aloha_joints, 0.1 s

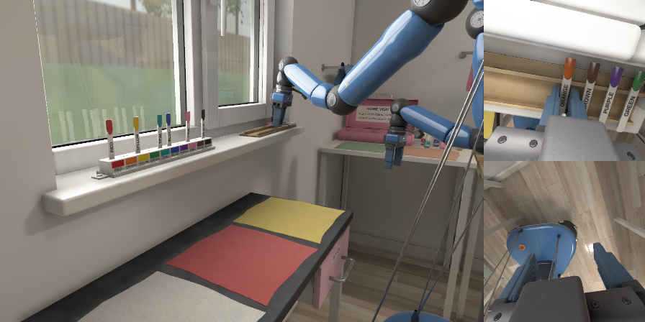R joints 10 -15 126 3 -111 -12, 333 -248 846, 1 5 -100, 6 -100 -5, 87. L joints -16 44 73 -6 -108 31, 672 70 1002, 17 5 -98, 29 -96 0, 16. Torso joints 686. Base. Camera -218 1093 1163, 71 -66 -23, -68 -73 0
[-0.278, 0.759, 1.279, -0.104, -1.890, 0.537, 0.17, 0.171, -0.254, 2.191, 0.054, -1.938, -0.212, 0.93, 0.686, 0.000, 0.000, 0.000]

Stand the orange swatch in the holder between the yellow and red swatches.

[-0.277, 0.757, 1.283, -0.104, -1.891, 0.536, 0.14, 0.171, -0.254, 2.191, 0.054, -1.938, -0.212, 0.93, 0.686, 0.000, 0.000, 0.000]
